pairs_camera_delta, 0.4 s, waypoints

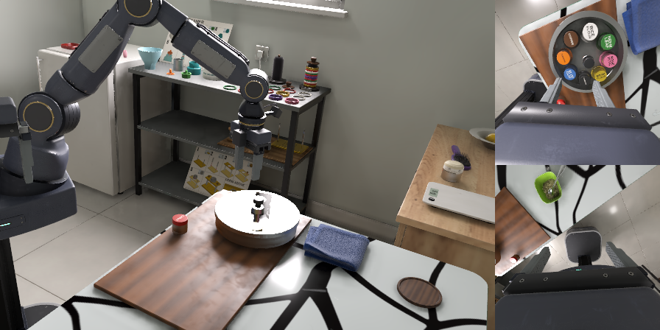R -396 24 652, -9 90 42, -84 16 -52, 110. L -1 13 1129, -8 91 41, 61 37 -70, 60. Base. Camera 655, 9 -91 -42

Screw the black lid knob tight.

R: position x=+0 y=+0 z=+0 rotation rx=+0.0 ry=+0.0 rz=-0.1 | L: position x=-50 y=-27 z=-4 rotation rx=+0.0 ry=-0.3 rz=+0.2 | base forward=+0 left=+0 turn_left=+0.0
